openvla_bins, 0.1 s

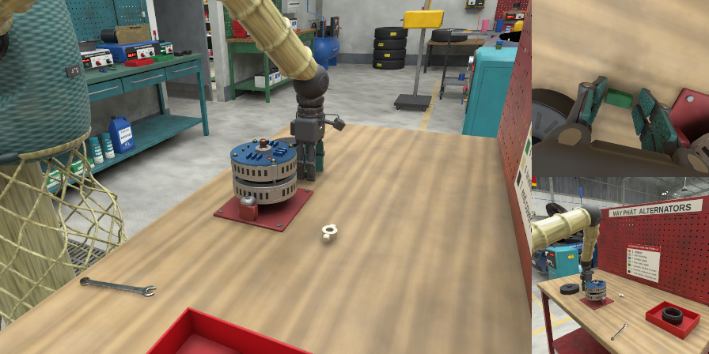R 118 -21 988, 4 91 42, -44 39 -81, 54. Camera 424, -4 -90 -42

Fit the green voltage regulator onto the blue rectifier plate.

128 128 128 128 128 128 54
